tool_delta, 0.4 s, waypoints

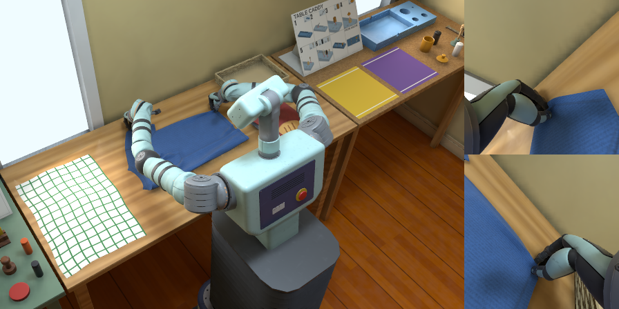R 4 1477 1639, -1 100 2, -60 -2 80, 1, tips 12 31 105, 18 44 106, 4 45 106. L -337 1478 1504, -2 100 2, 71 2 -71, 1, tips 13 -32 104, 17 -47 106, 3 -44 106. Base. Camera 1491, 4 73 68, 100 -6 0

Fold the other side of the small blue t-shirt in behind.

R500497502500500500499t501509498i500493498m500494498 L499503503500500500499t500493501i500509499m500506500 B500500500
